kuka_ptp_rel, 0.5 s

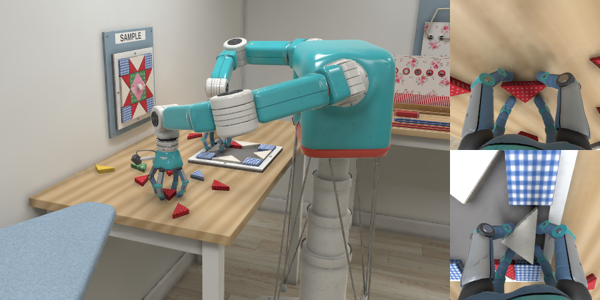R joints 82 46 -89 113 -98 72 -34, 387 -142 22, -1 0 -100, 47 -88 0, 44, tips 0 -30 122, 28 0 122, 0 27 122, -31 0 122. L joints 71 53 -77 92 -98 77 37, 494 245 12, 1 0 -100, 96 -29 1, 52, tips 0 33 123, 34 0 123, 0 -32 122, -32 0 123. Torso joints 404. Base. Camera 265 1468 535, 5 -95 -31, -100 -6 1

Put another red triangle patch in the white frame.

R: PTP_REL {A1 0.91, A2 -0.04, A3 -0.89, A4 2.90, A5 -4.59, A6 0.72, A7 4.43}
R: GRIP(51.4)
R: SET_thumb({thumb_x 0.0, thumb_y -27.3, thumb_z 10.3})
R: SET_index({index_x 27.5, index_y 4.5, index_z 10.5})
R: SET_middle({middle_x 4.5, middle_y 27.6, middle_z 10.5})
R: SET_ring({ring_x -36.3, ring_y 4.5, ring_z 16.9})
L: PTP_REL {A1 0.14, A2 0.21, A3 0.12, A4 0.16, A5 0.17, A6 0.19, A7 -0.04}
L: GRIP(17.3)
L: SET_thumb({thumb_x 0.0, thumb_y -17.0, thumb_z -3.8})
L: SET_index({index_x -22.0, index_y 0.0, index_z -5.5})
L: SET_middle({middle_x 0.0, middle_y 22.8, middle_z -5.4})
L: SET_ring({ring_x 22.3, ring_y 0.0, ring_z -5.9})
